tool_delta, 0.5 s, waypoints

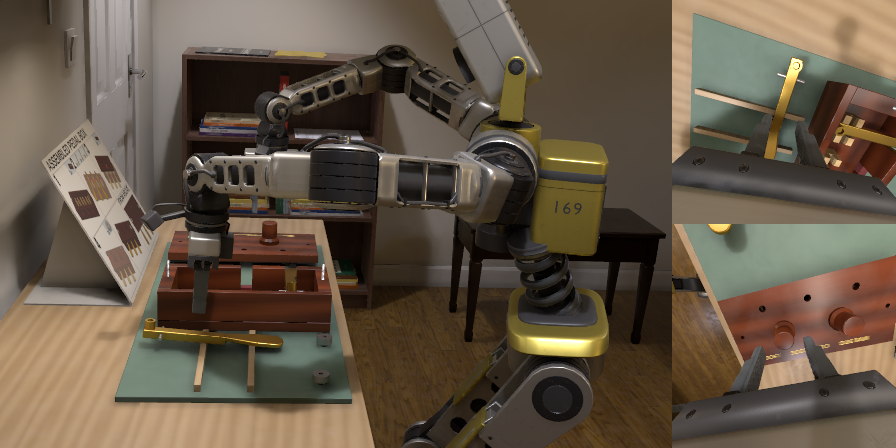R -113 496 1777, 0 100 0, -100 0 -8, 54. L -191 524 1306, -7 100 -1, -13 0 99, 34. Base. Camera 614, 1 28 96, 100 -5 0

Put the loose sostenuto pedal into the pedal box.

R500500500500500498500 L499494512500500507500
